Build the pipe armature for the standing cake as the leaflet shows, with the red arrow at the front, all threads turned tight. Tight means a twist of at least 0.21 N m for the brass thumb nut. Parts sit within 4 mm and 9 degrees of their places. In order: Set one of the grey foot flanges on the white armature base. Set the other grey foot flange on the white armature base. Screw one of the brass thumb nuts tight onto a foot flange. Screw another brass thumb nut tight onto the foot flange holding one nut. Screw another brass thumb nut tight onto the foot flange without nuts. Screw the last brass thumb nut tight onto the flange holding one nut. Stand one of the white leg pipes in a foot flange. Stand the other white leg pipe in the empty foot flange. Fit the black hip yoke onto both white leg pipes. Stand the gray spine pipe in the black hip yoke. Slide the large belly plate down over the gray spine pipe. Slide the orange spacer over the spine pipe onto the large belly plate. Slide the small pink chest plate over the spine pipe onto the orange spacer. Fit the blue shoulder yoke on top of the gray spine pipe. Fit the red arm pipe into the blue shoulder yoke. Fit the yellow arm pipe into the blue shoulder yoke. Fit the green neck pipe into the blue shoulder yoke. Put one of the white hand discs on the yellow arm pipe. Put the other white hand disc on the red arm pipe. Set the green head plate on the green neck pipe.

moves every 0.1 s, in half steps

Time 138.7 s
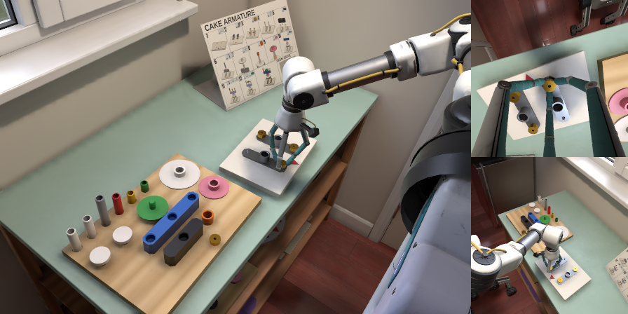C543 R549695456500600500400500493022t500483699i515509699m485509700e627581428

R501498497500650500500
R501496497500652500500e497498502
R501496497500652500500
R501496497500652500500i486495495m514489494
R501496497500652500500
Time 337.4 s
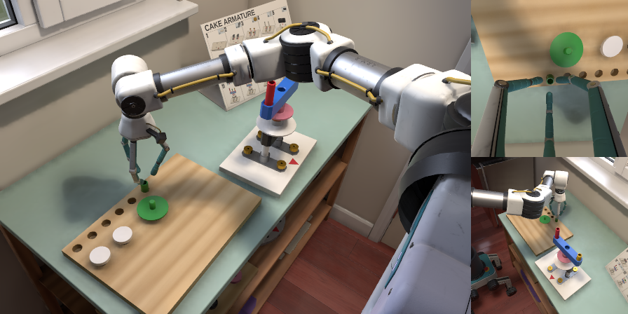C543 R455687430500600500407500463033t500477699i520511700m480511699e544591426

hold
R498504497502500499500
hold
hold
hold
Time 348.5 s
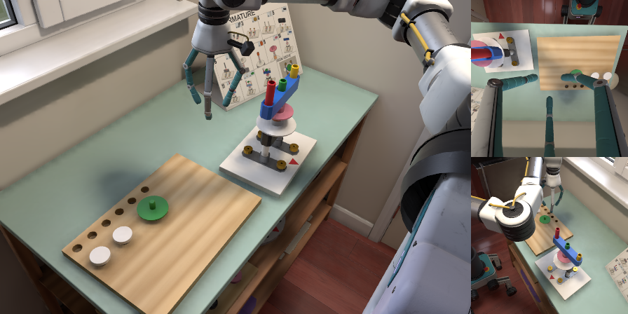C543 R495632431499600501410500457058t500464700i531518700m470518699e589566437

R397580406
R399582409
R402584410498498501500
R403588412
R404592414e394538479
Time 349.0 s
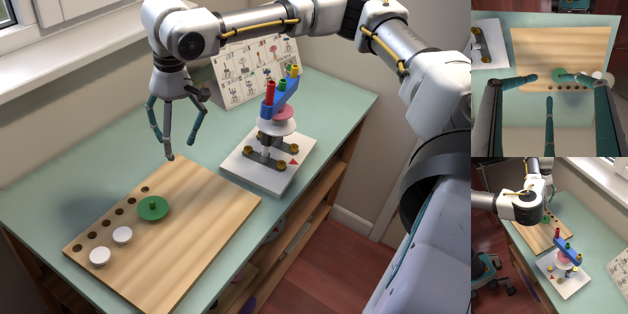C543 R476648414500600500410500456058t500464700i531518700m470518699e568572436

R407596414500498500500
R408598416
R411602419
R413604422
R422606429
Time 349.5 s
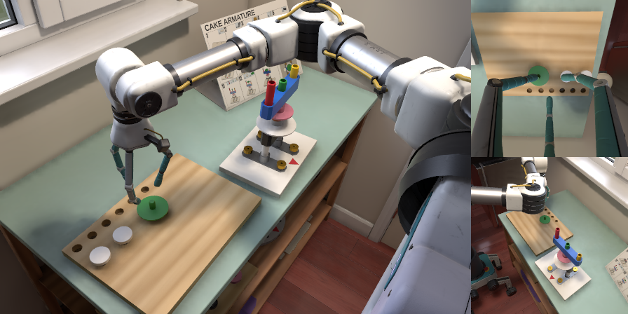C543 R459668399501600500411501455058t500464700i531518700m470518699e546581429

R432602435
R445592446
R456580458501498502500e452542463
R472566470
R482552480
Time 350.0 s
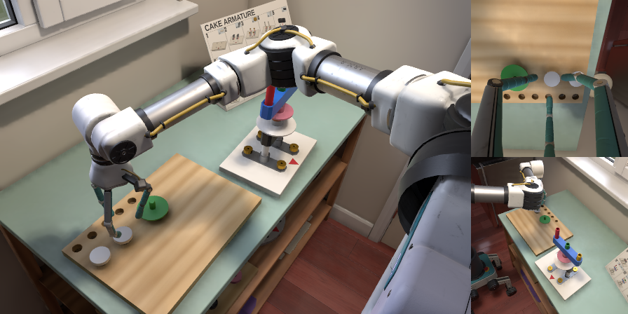C543 R449685390501600500411501455058t500464700i531518700m470518699e534590420

R491538489
R494526494
R498516497
hold
hold
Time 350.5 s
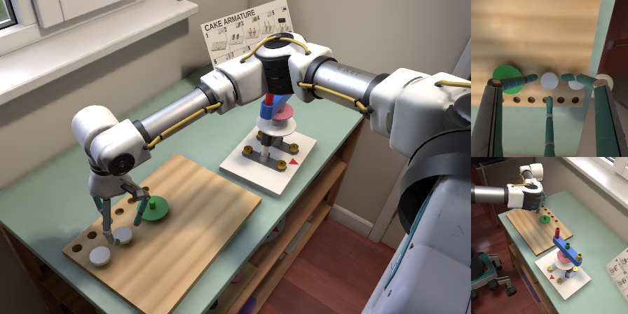C543 R448689389500600500411500455058t500464700i531518700m470518699e532593418

hold
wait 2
R501508497
R501518497
R501528497
R501530497
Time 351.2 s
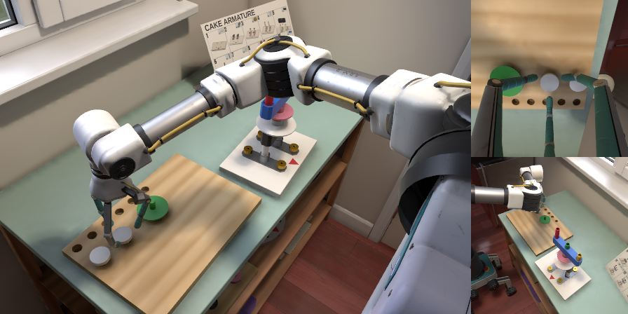C543 R448692389500600500411500455058t500464700i531518700m470518699e532595418

R501526497
R501518497
R501510497
hold
hold
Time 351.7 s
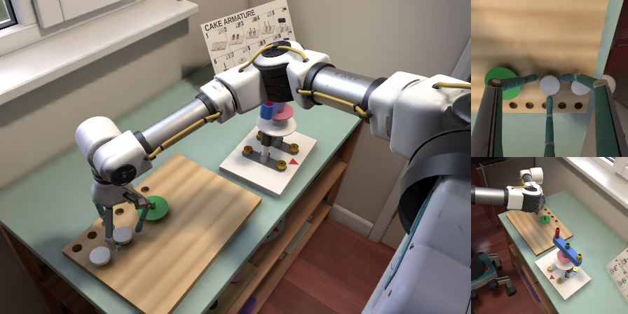C543 R448696389500600500411500455058t500464700i531518700m470518699e532597417

Rt500504500i498499500m502499500
Rt500509500i493496500m507496500
Rt500502500i497498500m502499500
Rt500506498i491495498m508495498
Rt500505500i497498500m503498500
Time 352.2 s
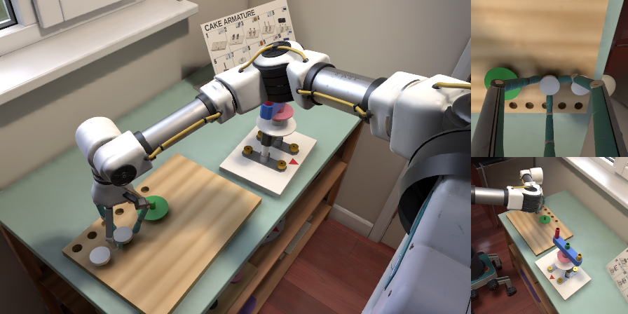C543 R448696389500600500411500455045t500471699i525514699m475514699e532597417

Ri496498500m503498500
Rt500501500m503498500
Rt500505497i491494497m509495497
Rt500510497i486491496m514492496
Ri487492496
Ri487493496
hold
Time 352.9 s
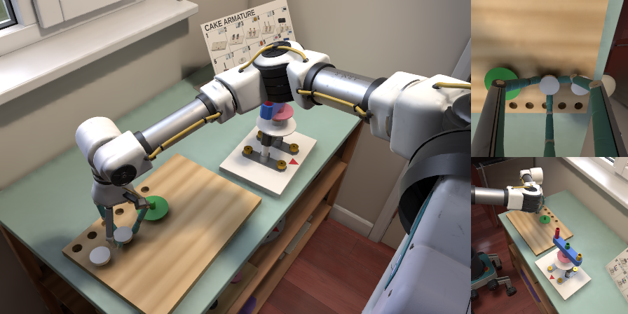C543 R448696389500600500411500455040t500473699i522513699m477513699e532597417

hold
R501484497
R504466503
R520438519
R538416540e546452541
R560402563e572438556
